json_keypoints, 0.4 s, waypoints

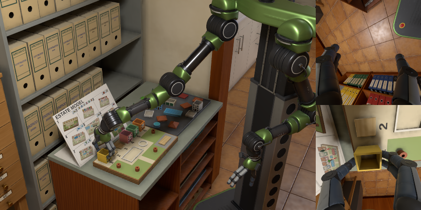R 728 -280 859, 0 0 -100, -51 86 1, 51, tips 0 -34 145, 12 34 146, -12 34 146. L 236 216 827, 43 0 -90, -90 1 -43, 126, tips 0 75 145, 12 -74 147, -12 -74 147. Base. Camera 1261 1211 2095, -42 -74 -52, -87 49 0
{"right": {"points": [728.2, -280.6, 978.7, 746.0, -310.4, 858.5, 709.7, -249.6, 858.9], "thumb": [0.0, -33.7, 144.8], "index": [11.5, 34.3, 146.4], "middle": [-11.5, 34.1, 146.3]}, "left": {"points": [183.7, 215.7, 935.6, 169.8, 216.3, 795.8, 301.5, 215.5, 859.1], "thumb": [0.0, 75.2, 145.4], "index": [11.5, -74.1, 146.5], "middle": [-11.5, -74.1, 146.5]}, "base": [0.0, 0.0, 0.000]}

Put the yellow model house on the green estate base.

{"right": {"points": [728.0, -280.8, 974.6, 742.1, -304.4, 854.4, 713.4, -256.2, 854.7], "thumb": [0.0, -22.2, 142.2], "index": [11.5, 23.5, 144.5], "middle": [-11.5, 22.2, 144.3]}, "left": {"points": [183.7, 215.7, 935.5, 169.9, 216.4, 795.7, 301.6, 215.6, 859.1]}, "base": [0.1, 0.0, 0.000]}
